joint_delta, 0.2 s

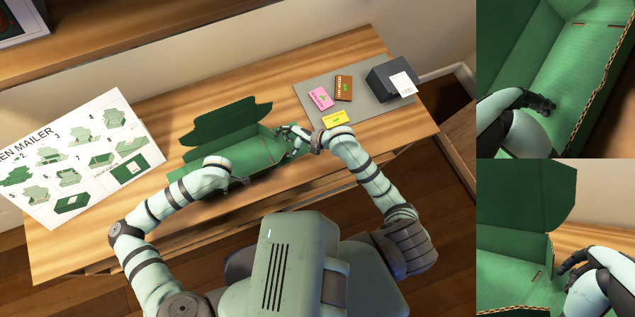R joints 13 32 -5 120 76 -74 58, 452 -158 856, -4 71 -71, 100 5 0, 43, tips 13 1 100, 13 77 100, 5 37 62. L joints 60 37 -55 117 90 -121 107, 406 57 850, -33 9 -94, -91 23 34, 81, tips 13 5 103, 18 -89 104, 3 -88 104. Torso joints 214. Base. Camera 132 82 1826, 32 -9 -94, -34 -94 -3

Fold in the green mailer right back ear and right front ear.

R526466473495442491541499t500501499i500500500m500500500 L493495500478509509479500t500502501i500500501m501476494 T499 B500500500
